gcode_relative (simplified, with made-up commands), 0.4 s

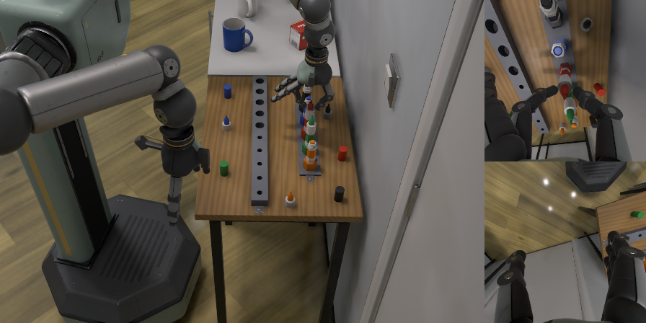R 418 -301 261, 0 0 -100, 0 100 0, 126, tips 0 -75 145, 23 74 147, 0 74 147, -23 74 147. L 610 187 134, -1 0 -100, 100 -3 -1, 23, tips 0 21 145, 23 -102 129, 0 -19 146, -23 -102 130. Base. Camera 734 -1008 1156, -18 66 -73, 97 25 -1

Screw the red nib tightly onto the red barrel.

T2 G91 G1 X0.5 Y0.7 Z0.3 A0.3 B0.1 C50.5 S23.0
T2 M100 (index) 0.0 -0.9 0.2
